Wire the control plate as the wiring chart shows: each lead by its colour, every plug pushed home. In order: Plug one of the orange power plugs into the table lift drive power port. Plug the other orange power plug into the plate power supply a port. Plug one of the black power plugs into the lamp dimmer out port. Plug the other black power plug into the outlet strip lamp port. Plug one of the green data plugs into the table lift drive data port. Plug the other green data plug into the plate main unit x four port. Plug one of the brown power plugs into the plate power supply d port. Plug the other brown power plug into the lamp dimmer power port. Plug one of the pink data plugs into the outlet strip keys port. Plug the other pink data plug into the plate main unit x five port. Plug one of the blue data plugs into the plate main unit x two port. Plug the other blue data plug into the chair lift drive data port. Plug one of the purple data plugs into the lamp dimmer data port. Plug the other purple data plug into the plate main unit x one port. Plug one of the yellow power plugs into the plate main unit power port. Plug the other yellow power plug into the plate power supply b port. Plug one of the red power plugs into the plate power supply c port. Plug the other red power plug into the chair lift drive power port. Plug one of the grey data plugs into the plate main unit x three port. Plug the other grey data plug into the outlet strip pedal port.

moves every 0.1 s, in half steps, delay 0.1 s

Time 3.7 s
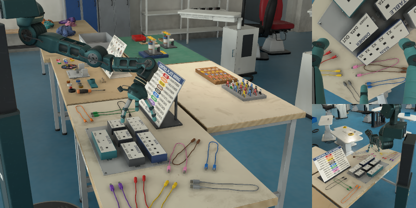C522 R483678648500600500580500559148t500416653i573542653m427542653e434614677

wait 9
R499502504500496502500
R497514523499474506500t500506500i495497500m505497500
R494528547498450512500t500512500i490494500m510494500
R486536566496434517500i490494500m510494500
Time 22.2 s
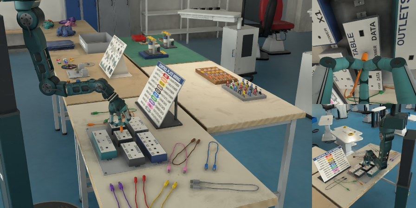C522 R458711692513599512407508536000t500491637i506503635m492505637e369658698

R500512502493500507500t500511492i491495492m513492489
R501514504488500516500t500512492i489494491m515491488
R499516506484500520500t500513491i488493489m516491487
R499518506484500518500t500514490i487492488m518490485
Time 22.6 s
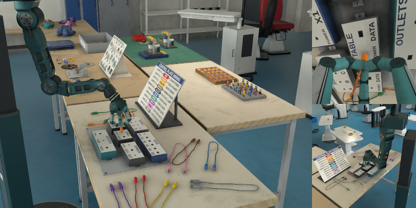C522 R458712693507600506407504535000t500491636i505503635m492505636e371657698

R496518502490500513500
R496516501
hold
hold
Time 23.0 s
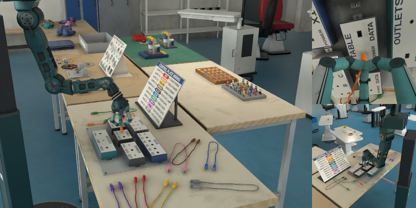C522 R458713693501600500406501535000t500491636i505503635m492504636e375656699

R496508499504500498500t500513491i488493489m516491487
R496500499507500491500t500512492i489494490m515491488
R496492499507500489500m515492489
R498484498506500487500t500511493i490494491m514492489
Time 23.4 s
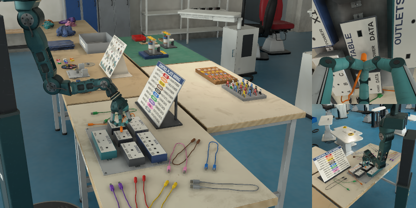C522 R458712693505600503406503535000t500491636i505503635m492504636e373657699

R498480498508500487500t500510494i492495493m512493491
R498482498508500487500t500506496i496498496m508495495
R500494498t500505497i498499497m507496496
R500506500
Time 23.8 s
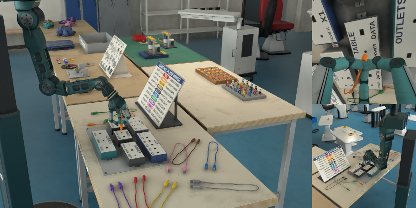C522 R458709693514599509407510536000t500491637i505503635m492505637e368658698

R500510500t500506496i497498497
Rm507496495
hold
hold
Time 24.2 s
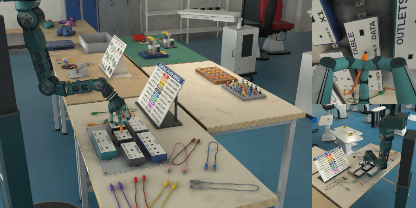C522 R458710693514599509407510535000t500491637i506503635m492505637e367658698

R502504500t500507495i495497496m509495494
R504510499m509495493
R504512498t500508495i494497495
R500510498
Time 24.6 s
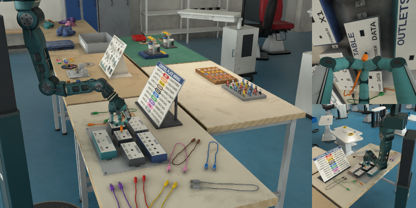C522 R458711693514599509407510535000t500491637i506503635m492505637e368658698

R496512501t500509494i493496494m511494492
R496514502t500510493i491495492m513493490
R496516502495500509500t500511492i490494491m514492489
R499520504492500517500t500512492i488493490m515491488
